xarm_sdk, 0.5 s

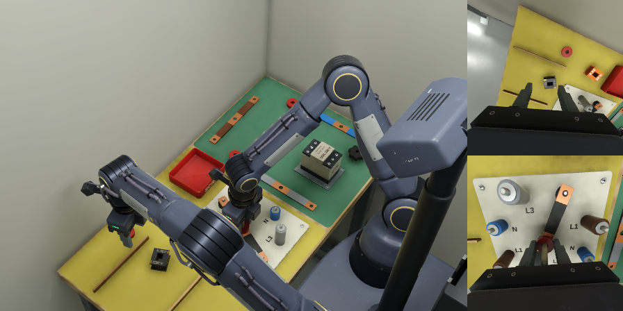R 391 -2 43, 0 0 -100, 5 -100 0, 34. L 534 228 156, 0 -1 -100, 30 -95 1, 52. Base. Camera -159 708 1458, 39 -48 -78, -78 -63 -1
right.set_servo_cartesian([390.9, -1.9, 43.0, -179.9, 0.3, 3.1])
right.set_gripper_position(265)
left.set_servo_cartesian([533.9, 227.7, 156.4, 179.6, 0.0, 17.6])
left.set_gripper_position(401)
base.move(0.0, 0.0, 0.0)

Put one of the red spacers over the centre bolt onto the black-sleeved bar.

right.set_servo_cartesian([390.7, -2.4, 41.4, -179.9, 0.3, 3.1])
right.set_gripper_position(381)
left.set_servo_cartesian([534.0, 227.7, 156.4, 179.7, 0.0, 17.6])
base.move(0.1, 0.0, 0.0)
